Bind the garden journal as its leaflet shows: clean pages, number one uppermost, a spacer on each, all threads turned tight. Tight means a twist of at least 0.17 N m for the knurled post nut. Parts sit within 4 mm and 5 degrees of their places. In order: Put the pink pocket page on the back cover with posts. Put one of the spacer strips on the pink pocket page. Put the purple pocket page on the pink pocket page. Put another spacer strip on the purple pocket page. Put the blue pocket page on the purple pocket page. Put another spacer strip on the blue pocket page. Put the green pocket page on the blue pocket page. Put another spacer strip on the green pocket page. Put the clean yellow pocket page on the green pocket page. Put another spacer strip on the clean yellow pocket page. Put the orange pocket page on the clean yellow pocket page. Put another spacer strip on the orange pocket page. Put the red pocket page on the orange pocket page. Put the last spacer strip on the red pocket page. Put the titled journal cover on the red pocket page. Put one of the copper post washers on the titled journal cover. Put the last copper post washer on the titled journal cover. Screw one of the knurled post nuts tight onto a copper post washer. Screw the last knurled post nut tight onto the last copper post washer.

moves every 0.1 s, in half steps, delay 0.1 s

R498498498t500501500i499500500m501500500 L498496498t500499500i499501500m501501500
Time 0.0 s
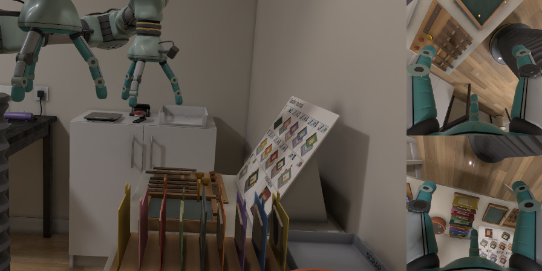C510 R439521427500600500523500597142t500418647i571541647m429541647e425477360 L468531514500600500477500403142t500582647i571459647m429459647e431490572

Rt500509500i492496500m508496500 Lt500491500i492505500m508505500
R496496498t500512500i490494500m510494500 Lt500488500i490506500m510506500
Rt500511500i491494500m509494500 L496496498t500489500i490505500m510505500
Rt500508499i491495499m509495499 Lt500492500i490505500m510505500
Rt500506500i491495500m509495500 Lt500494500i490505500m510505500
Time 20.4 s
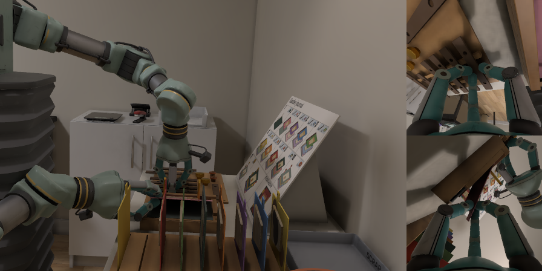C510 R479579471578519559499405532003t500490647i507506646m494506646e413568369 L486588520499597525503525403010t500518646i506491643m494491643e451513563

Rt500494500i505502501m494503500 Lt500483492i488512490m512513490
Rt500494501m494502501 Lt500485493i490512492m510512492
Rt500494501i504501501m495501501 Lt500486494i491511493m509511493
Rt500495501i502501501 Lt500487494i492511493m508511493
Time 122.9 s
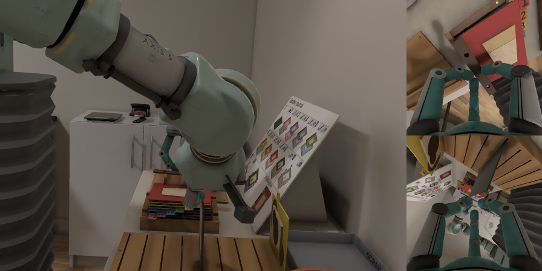C510 R505553414498560580400500497016t500484646i514508646m487508646e449486339 L493572496500599487503487401014t500522633i505493632m488493630e454505562

hold
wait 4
R494508500498500496500 L500498504500500496500
R492522500498500494500 L502502504500502494500
R490536500498500494500 L500506504500502494500
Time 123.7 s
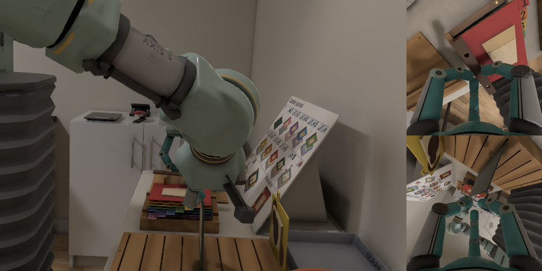C510 R505554413498560580400501497016t500484646i514508646m487508646e449486339 L493572496501599487502487401014t500522633i505493632m488493630e454505562

R492542500 L500508504500502496500
R496542500 L498512504
R498536502t500503500i497498500m503498500 L500514504500500498500
Rt500504500i496498500 L498522502
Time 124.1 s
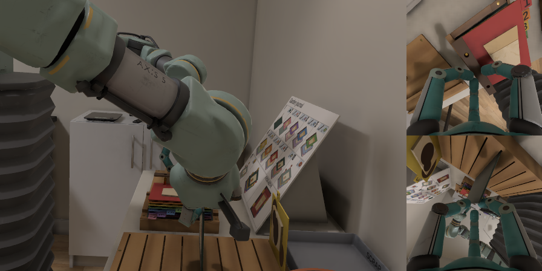C510 R504561413499560580400503497016t500484646i514508646m487508646e449490339 L494574496503599487501487401014t500522633i505493632m488493630e453506563

Rt500504500i496498500m503498500 L498524502
R498498502t500504500i496498500m504498500 Lt500497498i502502499m498499501
Rt500504500i496498500m504498500 Lt500501499i511497501m493496502
Rt500502500i496497500m504497500 Lt500503501i516494502m490495503
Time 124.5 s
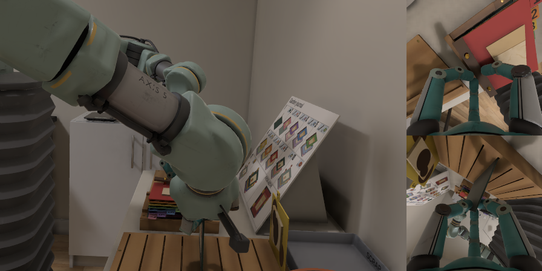C510 R504564413499560580400503497008t500488646i510506647m490506646e449492339 L494578497504599487501487401014t500522633i505493631m488493630e453508563

Rt500499500i500499500m504497500 Lt500504501i516494502
Rm505497500 Li510496501
Rt500506497i494496496m505496496 Lt500502501
Rt500516492i482490489m514491489 Lt500501500i501500500
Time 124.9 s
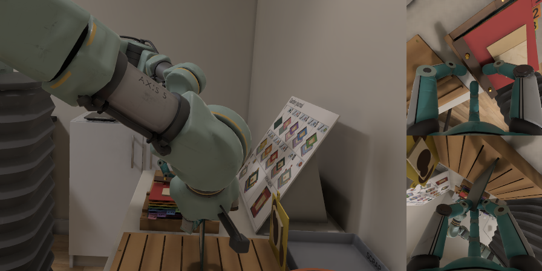C510 R504564413499560580400503497005t500488647i509505647m493505647e449492339 L494578497504599487501487401033t500526633i521487633m479488633e453509563

Rt500523486i474485480m523486480 Lt500500499
Rt500524485i474484478m525484478 Lt500499499
Rt500522486i474484478
Rm524484479 L498494500
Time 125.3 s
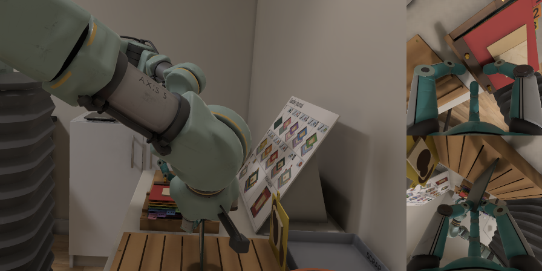C510 R504564413499560580400503497000t500491646i506504645m495504645e449492339 L494578497504599487501487401035t500526632i522487633m479488633e453509563

hold
Rm525484478
Re496520498
hold
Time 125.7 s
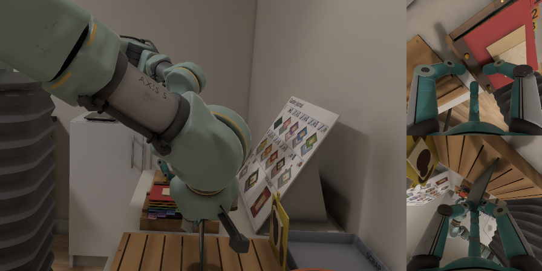C510 R504564413499560580400503497000t500491646i506504645m495504645e449492339 L494578496504599487501487401034t500526632i522487633m479488633e453508562

Re490534494
R496492502 L496492502
R496474500e488518492 L496474502
R498452502 L498450506
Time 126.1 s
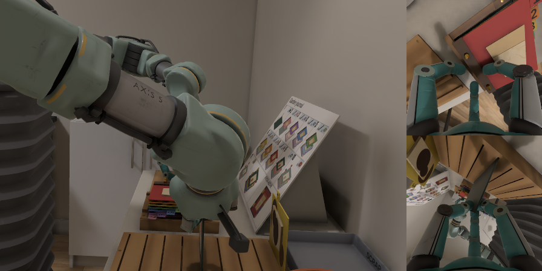C510 R504564413499560580400503497000t500491646i506504645m495504645e447496338 L494577496504599487501487401034t500526632i522487633m479488633e453508563

R498426508 L502422516500506500500
R496412518500502500500 L507412534502514500500
R493414532506506504500 L515428562504526500500
R487434542510512510500 L522456586506536498500
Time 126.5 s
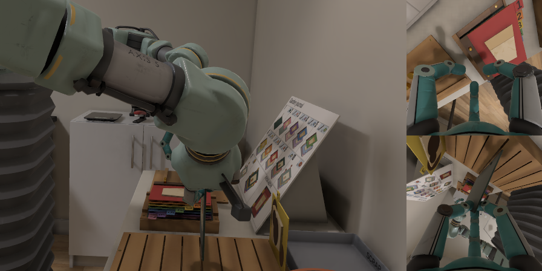C510 R504552415500560580400503498000t500491646i506504645m495504645e445493336 L495565500504599488496488401034t500526632i522487633m478488633e453501565

R481474534518520516500 L526478599506542500500
R481506522522526519500 L528486603506546500500
R480522512525530523500 L528488605506546500500
R482518514527530523500 L528486605506546498500
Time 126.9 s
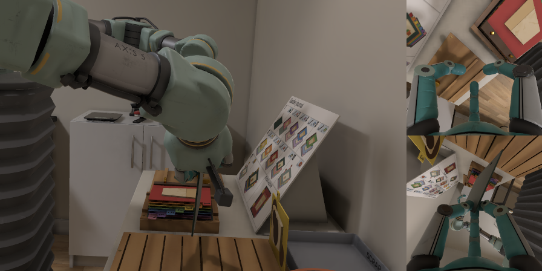C510 R502548420505552585401494510000t500491646i506504645m495504645e443493334 L500561516501600490472491405034t500526632i522487633m478488633e450494571

R484512518527532523500 L528486605508546498500
R487508522527532523500 L528486605508546498500
R487506524525532523500 L528486605508546498500
R487504524525530523500 L528488605506546498500
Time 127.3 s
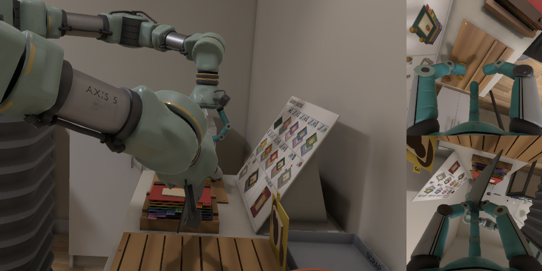C510 R500550424515540591406477525000t500491646i506504645m495504645e438499332 L505559534500600494447495416034t500526632i522487633m478488633e446489575

R487504524527530523500 L526488601506546500500
R487504524527530523500 L524488593506542500500
R487506524527532523500 L520490576506534498500
R487504524525532523500 L513492554504524498500
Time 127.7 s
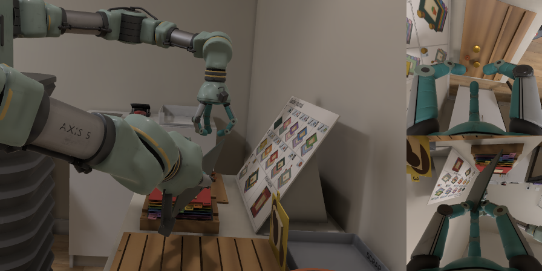C510 R498551428527529592416459537000t500491646i506504645m495504645e435505330 L510557552499600498427498432034t500526632i522487633m478488633e445486577

R487504524525532523500 L507494532504514498500
R487504524526530521500 L502496516502508500500
R487506524526530521500 L500496506
R487506524527532523500
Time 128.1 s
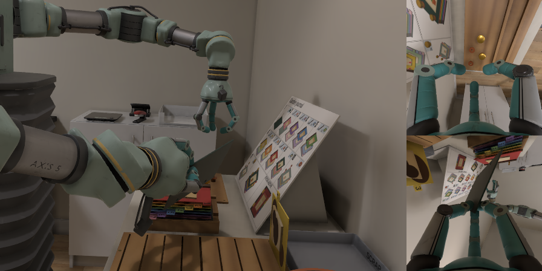C510 R497552432540519589431442544000t500491646i506504645m495504645e430513330 L512557557500600499421499439034t500526632i522487633m478488633e445485577

R487504526527532523500
R485504526527532523500
R485504524527532523500
R485506526525532523500
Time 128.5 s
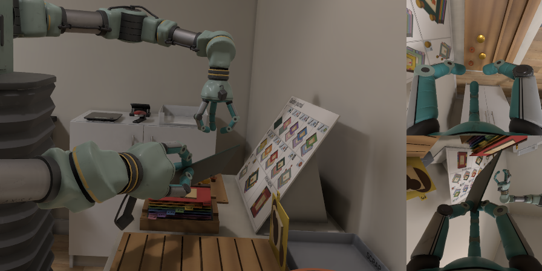C510 R495553436554513583449427545000t500491646i506504645m495504645e421529333 L512557558499600499421499439034t500526632i522487633m478488633e445485577

R485508530525532523500
R481510538527532523500
R475516549527532523500
R471520559527532523500
